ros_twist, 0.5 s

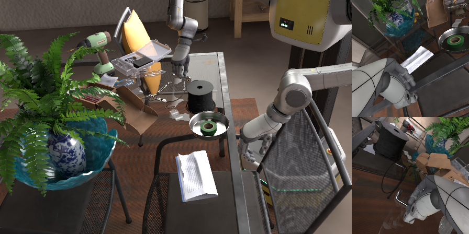R 407 -384 727, -1 0 -100, 95 30 0, 0, tips 18 42 123, 19 60 124, 7 47 74, -11 44 66. L 689 240 838, -10 8 -99, -77 63 13, 17, tips 16 -34 134, 25 -67 136, 7 -67 136, -11 -67 131. Camera 1313 649 1554, -50 -61 -61, -73 67 -8

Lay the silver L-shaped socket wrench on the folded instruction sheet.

right_twist: {linear: {x: 0.010, y: 0.012, z: 0.090}, angular: {x: 0.00, y: 0.00, z: -0.03}}
right_gripper: {position: 0.000}
right_thumb: {thumb_x: 0.000, thumb_y: 0.000, thumb_z: 0.000}
right_index: {index_x: 0.000, index_y: 0.000, index_z: 0.000}
right_middle: {middle_x: 0.000, middle_y: 0.000, middle_z: -0.008}
right_ring: {ring_x: 0.000, ring_y: 0.004, ring_z: -0.011}
left_twist: {linear: {x: 0.000, y: 0.000, z: 0.000}, angular: {x: 0.00, y: 0.00, z: 0.00}}
left_gripper: {position: 0.016}
left_thumb: {thumb_x: 0.000, thumb_y: 0.000, thumb_z: 0.000}
left_index: {index_x: 0.000, index_y: 0.000, index_z: 0.000}
left_middle: {middle_x: 0.000, middle_y: 0.000, middle_z: 0.000}
left_ring: {ring_x: 0.000, ring_y: 0.000, ring_z: 0.000}
